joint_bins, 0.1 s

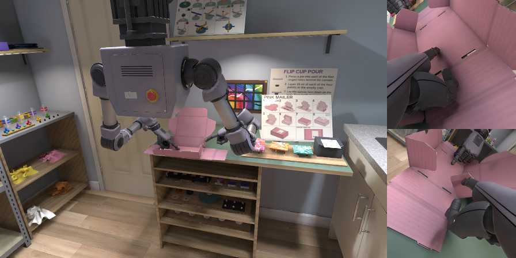R joints 8 23 83 -116 91 91, 413 -219 848, 0 7 -100, 4 100 7, 4, tips 32 76 90, 31 146 94, 5 43 74, -11 40 66, -27 37 61. L joints 2 10 93 -139 94 98, 369 149 807, -6 11 -99, -8 99 11, 5, tips 33 -77 90, 31 -150 88, 5 -43 73, -11 -40 66, -27 -37 60. Torso joints 741. Base. Camera -846 -445 1448, 89 28 -36, 29 -96 -4

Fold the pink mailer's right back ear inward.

120 135 131 142 125 124 9 128 128 128 128 128 129 128 128 128 128 128 128 128 128 128 130 128 127 128 131 126 5 128 128 128 128 128 128 128 128 128 128 128 128 128 128 128 128 128 128 128
